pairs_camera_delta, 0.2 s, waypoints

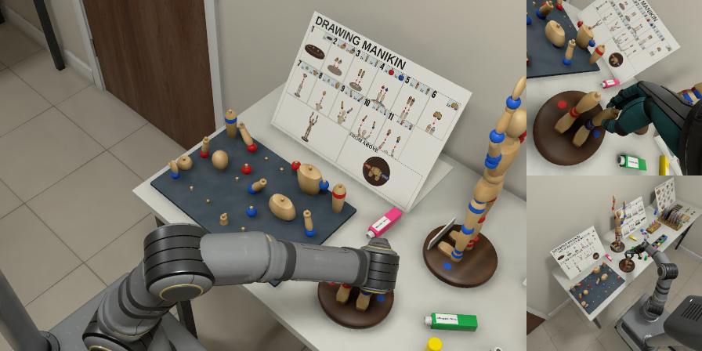R 202 179 1137, 1 62 78, 38 -73 57, 18, tips 12 24 104, 20 54 105, 5 54 105. Base. Camera 1885, -1 -65 -76

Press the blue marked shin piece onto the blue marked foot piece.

position x=+0 y=-3 z=-4 grip=+5 thumb thumb_x=+0 thumb_y=-3 thumb_z=+0 index index_x=+0 index_y=+2 index_z=+0 middle middle_x=+0 middle_y=+2 middle_z=+0 | base forward=+1 left=+0 turn_left=+0.0
